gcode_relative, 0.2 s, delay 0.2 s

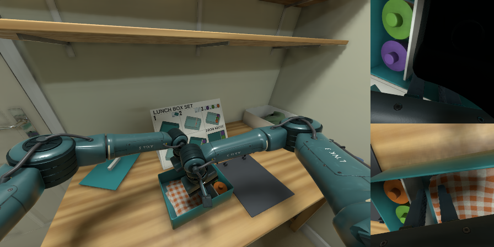R 362 -164 54, 5 -28 -96, -16 94 -29, 20. L 467 -147 50, 6 -30 -95, -16 94 -31, 20. Base. Camera 117 -23 503, 84 -23 -49, -26 -97 0

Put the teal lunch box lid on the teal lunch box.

T1 G91 G1 X-0.4 Y-5.4 Z26.3 A7.1 B1.3 C-1.4 S19.8
T2 G91 G1 X0.1 Y4.5 Z27.0 A7.2 B1.1 C0.1 S19.7
